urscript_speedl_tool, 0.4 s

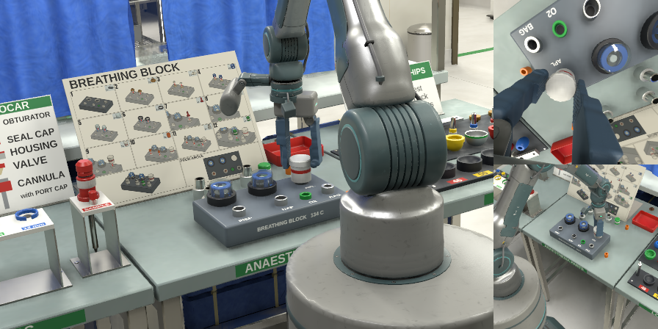R 52 579 1613, -1 100 -1, -96 0 29, 46. Base. Camera 673, -2 34 94, 100 6 0

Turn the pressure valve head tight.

speedl(in_tool([-0.042, -0.020, 0.000, 0.01, 0.00, 2.12]), a=5)
rq_move(137)
set_base([0.000, 0.000, 0.000])
